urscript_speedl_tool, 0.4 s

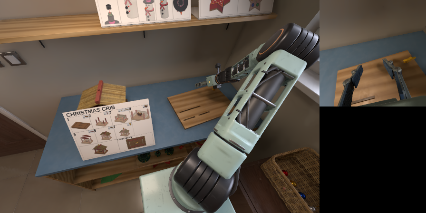R 306 616 701, -22 75 62, 94 1 33, 73. Base. Head -14 51. Camera 766, 0 78 63, 100 0 0

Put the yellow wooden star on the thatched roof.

speedl(in_tool([-0.051, 0.265, 0.023, 0.04, 0.11, -0.06]), a=5)
rq_move(120)
set_base([0.000, 0.000, 0.000])
set_head([0.00, 0.00])
